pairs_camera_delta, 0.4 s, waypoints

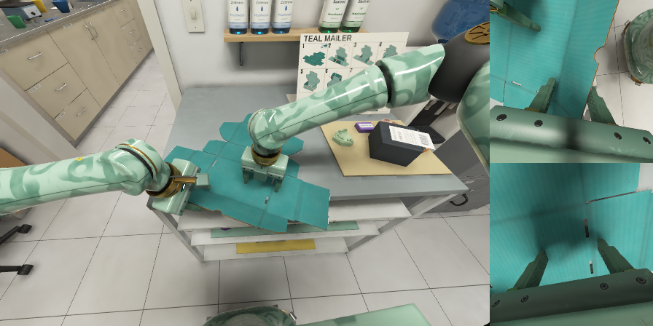R 50 61 524, 0 64 77, 95 24 -20, 83. L -114 89 464, 32 39 86, -30 90 -30, 52. Base. Head -8 50. Camera 455, 0 -64 -76

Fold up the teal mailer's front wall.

R: position x=+1 y=+8 z=+6 rotation rx=-0.6 ry=-0.1 rz=-0.4 grip=+1 | L: position x=+8 y=-36 z=-3 rotation rx=-14.0 ry=-3.9 rz=+3.4 grip=-31 | base forward=+0 left=+0 turn_left=+0.0 | head pan=+0.1 tilt=+0.0
